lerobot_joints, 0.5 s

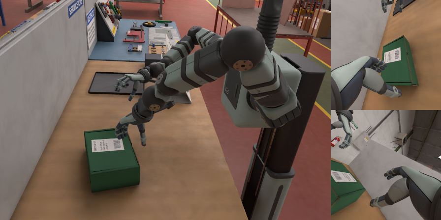R joints 105 78 44 120 -21 -1 -94, 505 -200 196, 49 53 -69, 61 35 71, 70, tips 12 -2 105, 20 80 105, 5 80 105, -8 34 55. L joints 143 25 28 119 14 -5 -46, 474 112 191, -6 5 -100, -73 68 7, 69, tips 12 2 105, 18 -80 106, 3 -80 105, -11 -81 102. Torso joints 785. Base. Camera 498 894 747, -13 -86 -49, -99 12 7
{"right_j1.pos": 105.1, "right_j2.pos": 77.9, "right_j3.pos": 44.1, "right_j4.pos": 120.3, "right_j5.pos": -21.4, "right_j6.pos": -0.6, "right_j7.pos": -93.6, "right_grip.pos": 87, "right_thumb_x.pos": 12.2, "right_thumb_y.pos": -2.1, "right_thumb_z.pos": 104.6, "right_index_x.pos": 19.6, "right_index_y.pos": 80.1, "right_index_z.pos": 105.3, "right_middle_x.pos": 5.3, "right_middle_y.pos": 80.5, "right_middle_z.pos": 105.4, "right_ring_x.pos": -8.3, "right_ring_y.pos": 33.5, "right_ring_z.pos": 55.1, "left_j1.pos": 142.7, "left_j2.pos": 25.4, "left_j3.pos": 27.7, "left_j4.pos": 118.5, "left_j5.pos": 14.5, "left_j6.pos": -5.4, "left_j7.pos": -46.3, "left_grip.pos": 86, "left_thumb_x.pos": 12.1, "left_thumb_y.pos": 1.9, "left_thumb_z.pos": 104.9, "left_index_x.pos": 17.9, "left_index_y.pos": -80.1, "left_index_z.pos": 105.5, "left_middle_x.pos": 3.2, "left_middle_y.pos": -80.2, "left_middle_z.pos": 105.5, "left_ring_x.pos": -10.7, "left_ring_y.pos": -81.1, "left_ring_z.pos": 102.5, "t1.pos": 785.4, "forward.pos": 0.0, "left.pos": 0.0, "turn_left.pos": 0.0}

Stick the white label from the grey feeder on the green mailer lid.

{"right_j1.pos": 105.3, "right_j2.pos": 77.9, "right_j3.pos": 44.2, "right_j4.pos": 120.2, "right_j5.pos": -21.1, "right_j6.pos": -0.7, "right_j7.pos": -93.5, "right_grip.pos": 87, "right_thumb_x.pos": 12.2, "right_thumb_y.pos": -1.3, "right_thumb_z.pos": 104.5, "right_index_x.pos": 19.5, "right_index_y.pos": 79.5, "right_index_z.pos": 105.2, "right_middle_x.pos": 5.2, "right_middle_y.pos": 80.9, "right_middle_z.pos": 105.4, "right_ring_x.pos": -8.3, "right_ring_y.pos": 34.2, "right_ring_z.pos": 54.8, "left_j1.pos": 142.9, "left_j2.pos": 25.4, "left_j3.pos": 27.7, "left_j4.pos": 118.6, "left_j5.pos": 14.7, "left_j6.pos": -5.6, "left_j7.pos": -46.4, "left_grip.pos": 87, "left_thumb_x.pos": 12.1, "left_thumb_y.pos": 2.3, "left_thumb_z.pos": 104.9, "left_index_x.pos": 17.9, "left_index_y.pos": -79.7, "left_index_z.pos": 105.4, "left_middle_x.pos": 3.3, "left_middle_y.pos": -80.7, "left_middle_z.pos": 105.4, "left_ring_x.pos": -10.6, "left_ring_y.pos": -80.8, "left_ring_z.pos": 102.4, "t1.pos": 785.4, "forward.pos": 0.0, "left.pos": -0.1, "turn_left.pos": 0.0}
